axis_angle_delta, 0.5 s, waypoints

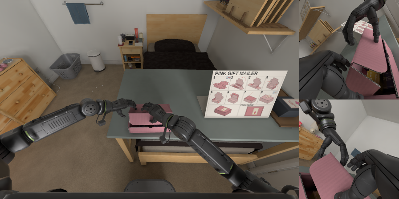R 430 13 961, 37 46 -81, 61 54 58, 59, tips 13 3 104, 18 75 105, 3 75 105, -11 75 103, -23 76 91. L 465 109 935, 13 -37 -92, -46 80 -38, 62, tips 12 -2 105, 18 -77 106, 4 -76 106, -11 -77 103, -23 -76 91. Base. Head 0 50. Camera 129 1 1441, 64 0 -77, 0 -100 0

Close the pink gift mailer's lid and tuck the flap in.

right position: 1.4 0.0 -1.0; rotation: 0.43 -0.61 -0.67 0.1; gripper: 5.7; thumb: -0.1 0.2 0.1; index: 0.0 0.0 0.0; middle: 0.0 0.0 0.0; ring: 0.0 0.0 0.0; little: 0.0 0.1 0.0
left position: 0.0 0.0 0.0; rotation: 0.71 0.27 -0.65 0.1; gripper: 6.1; thumb: 0.0 0.0 0.0; index: 0.0 0.2 0.0; middle: 0.0 0.0 0.0; ring: 0.0 0.0 0.0; little: -0.1 -0.2 -0.1
